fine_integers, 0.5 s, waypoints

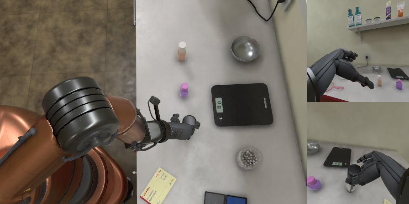R 503 -318 184, 58 21 -79, 35 -94 1, 37, tips 13 5 104, 12 73 105, 6 37 62, -8 34 55. L 558 190 377, 16 -82 -56, -90 12 -43, 81, tips 13 10 103, 18 -89 104, 3 -89 105, -11 -90 102. Camera 295 -429 1016, 20 26 -94, 69 -72 -5
50339,-31837,18411,-28256,-5236,-9797,3687,1267,538,10421,1242,7307,10539,560,3662,6226,-831,3361,5506,55849,18991,37701,14233,-20273,12076,8060,1259,1026,10333,1776,-8897,10428,332,-8946,10526,-1057,-9014,10208

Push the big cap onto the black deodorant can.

49431,-29423,18049,-28250,-5250,-9790,3663,1269,544,10423,1221,7298,10541,561,3668,6244,-829,3361,5517,55846,19013,37696,14239,-20277,12074,8060,1259,1026,10333,1776,-8897,10428,332,-8946,10527,-1057,-9015,10208
